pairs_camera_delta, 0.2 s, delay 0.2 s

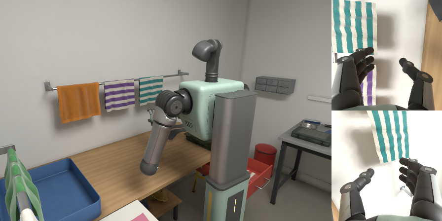R 65 -27 1662, -73 -55 41, 32 -81 -50, 59, tips 0 -39 145, 23 37 146, 0 38 146, -23 38 146. L -111 38 1540, -33 -27 90, -4 96 28, 59, tips 0 39 145, 23 -38 147, 0 -38 146, -23 -38 146. Base. Camera 1550, 1 -95 -30

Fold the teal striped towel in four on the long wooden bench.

R: position x=-8 y=-2 z=+5 rotation rx=+1.9 ry=-0.8 rz=+2.6 grip=+1 thumb thumb_x=+0 thumb_y=+0 thumb_z=+0 index index_x=+0 index_y=+0 index_z=+0 middle middle_x=+0 middle_y=+0 middle_z=+0 ring ring_x=+0 ring_y=+0 ring_z=+0 | L: position x=-2 y=-9 z=+3 rotation rx=+8.5 ry=-3.3 rz=+2.6 grip=+1 thumb thumb_x=+0 thumb_y=+0 thumb_z=+0 index index_x=+0 index_y=+0 index_z=+0 middle middle_x=+0 middle_y=+0 middle_z=+0 ring ring_x=+0 ring_y=+0 ring_z=+0 | base forward=+0 left=+0 turn_left=+0.0
